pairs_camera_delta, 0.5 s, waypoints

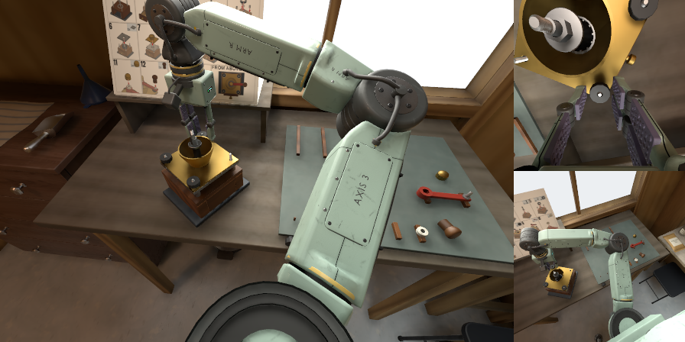R -135 -96 556, 0 67 74, -94 -25 22, 34. Base. Camera 486, 0 -66 -75

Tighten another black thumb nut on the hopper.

position x=-2 y=-1 z=+1 rotation rx=-0.1 ry=-41.3 rz=-46.2 | base forward=+0 left=+0 turn_left=+0.0
